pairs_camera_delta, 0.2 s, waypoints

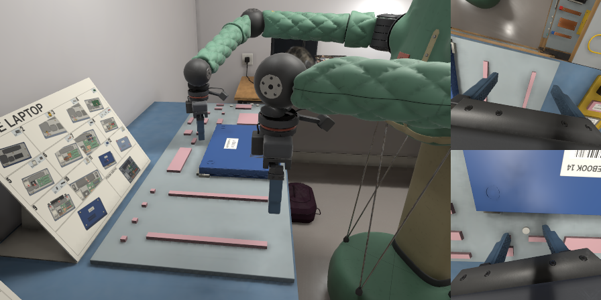R -86 -62 1106, 2 90 44, 14 43 -89, 66. L 94 74 610, 2 90 44, -13 44 -89, 110. Base. Camera 467, -1 -90 -44

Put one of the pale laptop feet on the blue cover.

R: position x=+0 y=+6 z=+3 grip=-40 | L: position x=+0 y=+0 z=+0 | base forward=+0 left=+0 turn_left=+0.0
